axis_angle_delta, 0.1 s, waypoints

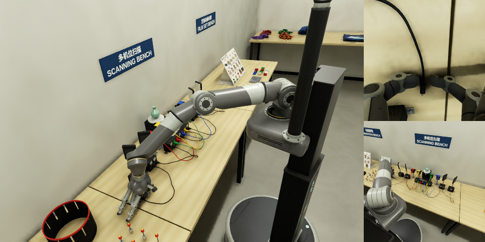R 468 624 3, 8 3 -100, -12 99 2, 18, tips 0 -21 157, 30 125 157, 0 19 160, -30 125 156. Base. Camera -272 1027 956, 60 -60 -52, -74 -67 -8

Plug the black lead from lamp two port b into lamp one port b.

position: 0.0 0.0 -0.1; rotation: 0.10 -0.12 0.99 0.4; gripper: 1.1; thumb: 0.0 0.4 0.0; index: 0.0 0.0 0.0; middle: 0.0 -0.5 0.0; ring: 0.0 0.1 0.0
base: 0.0 0.0 0.0
